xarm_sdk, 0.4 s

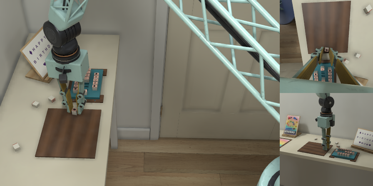R 650 -518 40, 0 0 -100, 98 -18 0, 27. Base. Camera 406 424 1035, 1 -71 -70, -100 -2 1
arm.set_servo_cartesian([650.4, -517.7, 39.7, -179.9, 0.2, 79.4])
arm.set_gripper_position(130)
base.move(0.0, 0.0, 0.0)

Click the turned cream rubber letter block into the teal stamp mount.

arm.set_servo_cartesian([650.0, -517.9, 39.7, -180.0, 0.2, 79.4])
arm.set_gripper_position(43)
base.move(-0.1, 0.0, 0.0)
